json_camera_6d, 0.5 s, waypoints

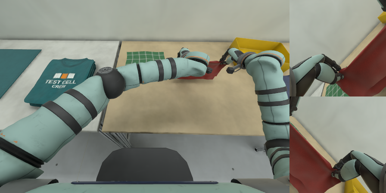R 393 -180 561, 0 13 99, 0 -99 13, 0, tips 12 32 104, 18 39 105, 4 39 104. L 182 -180 562, -1 14 99, 1 99 -14, 0, tips 13 -34 104, 18 -45 105, 3 -41 104. Base. Head 0 52. Camera 529, 0 -54 -84
{"right": {"position": [0.393, -0.180, 0.561], "rotation": [-1.000, 0.001, 0.000, -0.001, -0.991, 0.133], "gripper": 0.000, "thumb": [0.012, 0.032, 0.104], "index": [0.018, 0.039, 0.105], "middle": [0.004, 0.039, 0.104]}, "left": {"position": [0.182, -0.180, 0.562], "rotation": [1.000, -0.005, 0.007, 0.006, 0.991, -0.135], "gripper": 0.000, "thumb": [0.013, -0.034, 0.104], "index": [0.018, -0.045, 0.105], "middle": [0.003, -0.041, 0.104]}, "base": [0.000, 0.000, 0.000], "head": [-0.001, 0.901]}

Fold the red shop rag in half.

{"right": {"position": [0.393, -0.158, 0.582], "rotation": [-1.000, 0.000, -0.001, 0.000, -0.995, 0.095], "gripper": 0.000, "thumb": [0.017, 0.064, 0.087], "index": [0.015, 0.018, 0.092], "middle": [0.005, 0.030, 0.099]}, "left": {"position": [0.182, -0.158, 0.582], "rotation": [1.000, 0.000, 0.005, 0.001, 0.995, -0.104], "gripper": 0.000, "thumb": [0.017, -0.064, 0.087], "index": [0.016, -0.025, 0.094], "middle": [0.004, -0.031, 0.099]}, "base": [0.000, 0.000, 0.000], "head": [0.000, 0.898]}
